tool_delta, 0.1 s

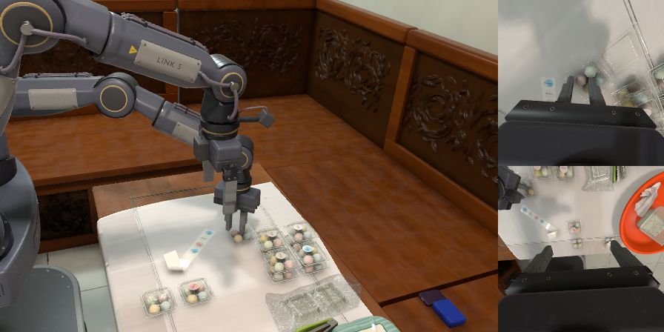R -33 479 772, 0 100 0, 37 0 -93, 110. L 6 745 1023, 0 100 0, 93 0 -35, 27. Camera 774, 3 48 88, 100 -6 0

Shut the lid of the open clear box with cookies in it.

R500500500500500500500 L500500500
